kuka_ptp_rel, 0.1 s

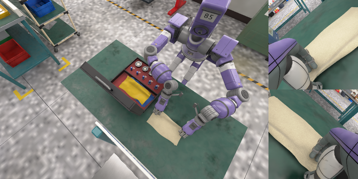R joints 124 5 -87 74 53 -74 65, 639 102 18, 2 0 -100, 99 15 2, 31, tips 15 24 125, 21 70 125, 4 70 125, -12 71 122. L joints 101 56 -55 89 64 -67 18, 646 301 17, 2 -1 -100, -99 17 -2, 31, tips 15 -23 124, 21 -70 126, 4 -70 125, -13 -70 122. Torso joints 266. Base. Camera 971 151 919, -34 -30 -89, -65 76 -1

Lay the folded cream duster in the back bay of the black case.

R: PTP_REL {A1 -0.07, A2 -0.02, A3 -0.03, A4 -0.02, A5 -0.06, A6 0.05, A7 0.02}
R: GRIP(31.7)
L: PTP_REL {A1 -0.12, A2 -0.01, A3 -0.01, A4 -0.03, A5 -0.05, A6 0.13, A7 0.00}
L: GRIP(31.5)
